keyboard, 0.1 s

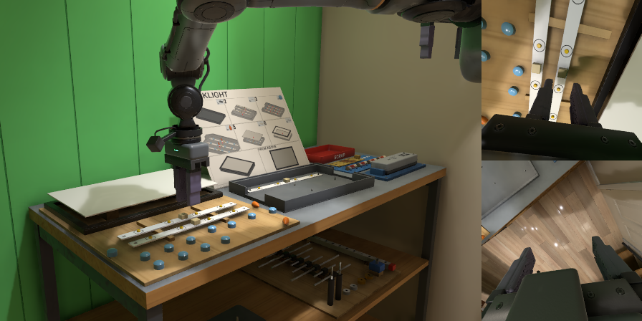R 490 -27 1039, 0 100 0, 95 0 31, 94. L -114 280 862, 0 100 0, -70 0 72, 30. Base. Camera 342, 0 22 97, 100 0 0

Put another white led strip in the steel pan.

L> a2 s2
